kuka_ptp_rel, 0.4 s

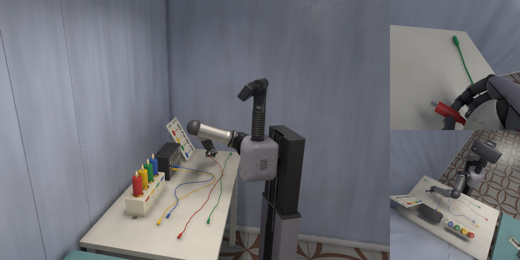R joints 110 8 -66 121 69 -25 64, 167 -537 54, 22 -32 -92, -96 -23 -15, 3, tips 15 27 90, 15 47 92, 6 37 53, -9 35 48. Torso joints 775. Base. Camera 625 1319 881, -18 -93 -31, -98 19 -1

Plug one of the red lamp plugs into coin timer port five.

PTP_REL {A1 28.07, A2 12.28, A3 10.76, A4 2.80, A5 -0.36, A6 24.52, A7 -29.33}
GRIP(0.0)
